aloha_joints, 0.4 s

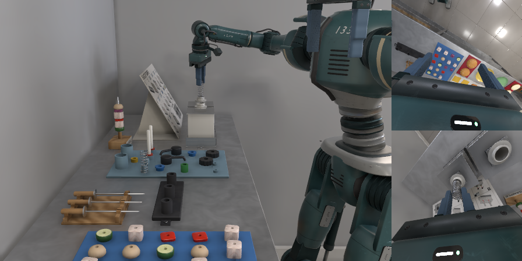R joints 116 99 -105 100 -101 104 -140, 309 -585 1099, -4 -15 -99, 65 74 -14, 23. L joints 149 67 -116 106 119 -112 39, 351 348 1294, 0 0 -100, 0 100 0, 110. Torso joints 491. Base. Camera 763 942 1341, -26 -93 -27, -96 27 0
[2.605, 1.170, -2.025, 1.842, 2.084, -1.958, 0.686, 1.00, 2.029, 1.735, -1.838, 1.742, -1.763, 1.811, -2.445, 0.21, 0.491, 0.000, 0.000, 0.000]

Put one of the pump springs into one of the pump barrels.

[2.605, 1.171, -2.026, 1.844, 2.084, -1.957, 0.687, 1.00, 2.056, 1.756, -1.857, 1.682, -1.690, 1.782, -2.504, 0.18, 0.491, 0.000, 0.000, 0.000]
